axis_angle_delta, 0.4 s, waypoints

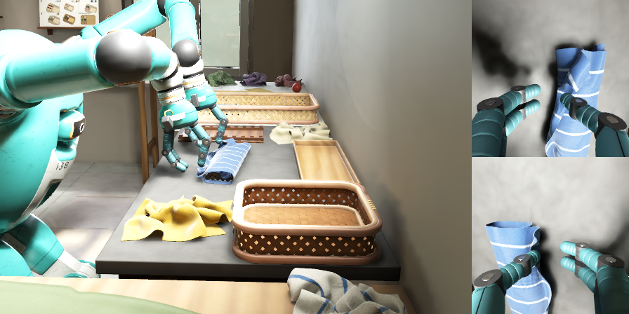R 456 -75 35, 26 -1 -97, -96 13 -26, 26, tips 0 -22 145, 12 21 146, -12 21 146. L 484 104 43, 26 -1 -97, 96 -13 25, 26, tips 0 22 145, 12 -21 147, -12 -21 146. Base. Camera 609 -1269 391, -4 96 -27, 100 4 0

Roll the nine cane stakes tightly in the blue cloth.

right position: -0.1 0.0 1.3; rotation: 0.05 1.00 0.01 4.1; gripper: 3.6; thumb: 0.0 -0.5 0.0; index: 0.0 0.4 0.0; middle: 0.0 0.6 0.0
left position: 0.0 0.1 1.2; rotation: 0.06 1.00 0.00 4.0; gripper: 3.6; thumb: 0.0 0.6 0.0; index: 0.0 -0.6 0.0; middle: 0.0 -0.4 0.0
base: 0.0 0.0 0.0
